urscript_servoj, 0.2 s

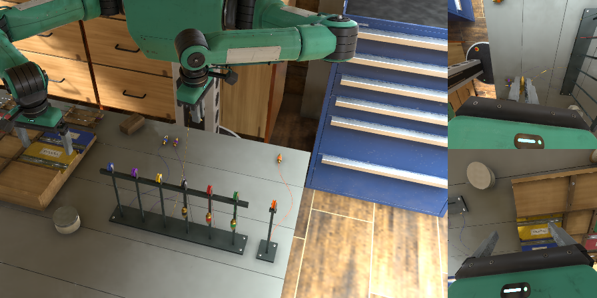R joints 93 33 -84 83 -88 98 -130, 668 -183 139, 0 0 -100, 0 -100 0, 110. L joints 111 42 -95 103 -69 99 -39, 537 190 212, -10 2 -99, 97 -20 -11, 12. Torso joints 516. Camera 1404 437 957, -71 -14 -69, -22 98 2
servoj([1.6258, 0.5804, -1.4627, 1.4545, -1.5428, 1.7126, -2.2623]) # right
rq_move(0) # right
servoj([1.9287, 0.7268, -1.6571, 1.8033, -1.1956, 1.7211, -0.6877]) # left
rq_move(228) # left
set_torso([0.516])

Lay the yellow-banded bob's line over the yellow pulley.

servoj([1.6270, 0.5802, -1.4622, 1.4539, -1.5419, 1.7139, -2.2626]) # right
servoj([1.9412, 0.6914, -1.6126, 1.7216, -1.2599, 1.7284, -1.1204]) # left
rq_move(255) # left
set_torso([0.515])
